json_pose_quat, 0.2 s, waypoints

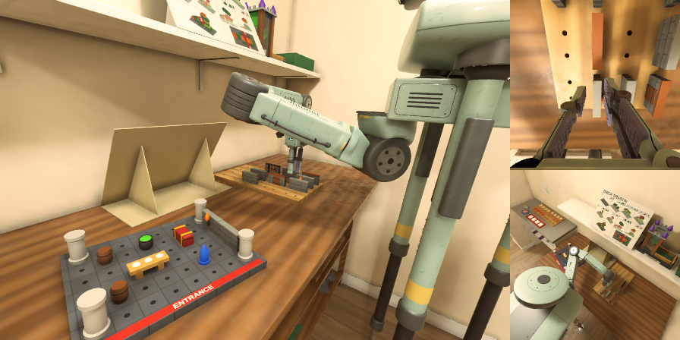R 500 -214 104, 0 0 -100, -17 -98 -1, 27. Base. Camera 254 662 355, 41 -87 -28, -90 -44 6
{"arm": {"position": [0.500, -0.214, 0.104], "rotation": [0.002, -0.996, 0.088, -0.002], "gripper": 0.027}, "base": [0.000, 0.000, 0.000]}

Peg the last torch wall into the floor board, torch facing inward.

{"arm": {"position": [0.500, -0.218, 0.102], "rotation": [-0.001, -0.996, 0.088, -0.003]}}
